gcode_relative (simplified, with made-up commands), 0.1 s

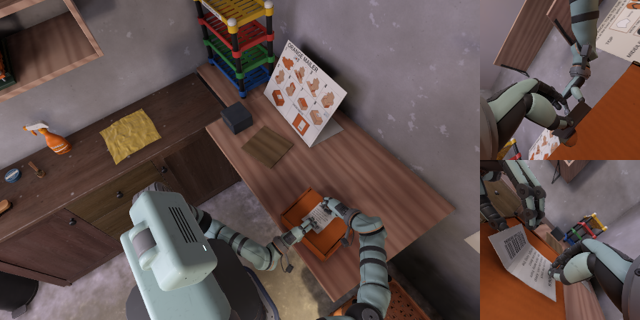R 545 6 917, -2 42 -91, -3 91 42, 2, tips 17 32 104, 18 47 105, 4 47 105. L 455 -18 938, 92 10 -38, -38 6 -92, 25, tips 11 -18 106, 18 -56 106, 3 -55 105. Base. Camera 157 -247 1941, 20 51 -84, 84 -53 -12

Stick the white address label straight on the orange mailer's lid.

T1 G91 G1 X-0.5 Y0.0 Z0.3 A0.0 B0.0 C0.0 S21.5
T2 G91 G1 X-8.8 Y3.9 Z3.3 A0.0 B0.0 C0.0 S20.0
